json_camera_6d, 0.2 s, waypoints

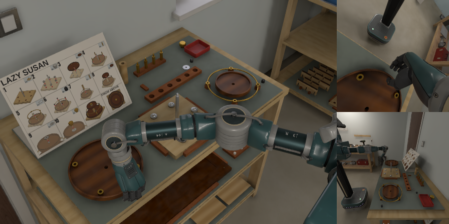R -120 226 1181, -26 47 84, 63 75 -23, 30, tips 15 24 124, 21 69 125, 4 69 125, -13 70 122, -27 72 109. Base. Camera 1066, 0 -71 -70
{"arm": {"position": [-0.120, 0.226, 1.181], "rotation": [0.735, -0.469, 0.490, 0.627, 0.745, -0.227], "gripper": 0.030, "thumb": [0.015, 0.024, 0.124], "index": [0.021, 0.069, 0.125], "middle": [0.004, 0.069, 0.125], "ring": [-0.013, 0.070, 0.122], "little": [-0.027, 0.072, 0.109]}, "base": [0.000, 0.000, 0.000]}

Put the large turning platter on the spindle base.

{"arm": {"position": [-0.120, 0.235, 1.191], "rotation": [0.735, -0.473, 0.486, 0.629, 0.744, -0.226], "gripper": 0.030, "thumb": [0.015, 0.024, 0.124], "index": [0.021, 0.069, 0.125], "middle": [0.004, 0.070, 0.125], "ring": [-0.013, 0.070, 0.122], "little": [-0.027, 0.071, 0.109]}, "base": [0.000, 0.000, 0.000]}
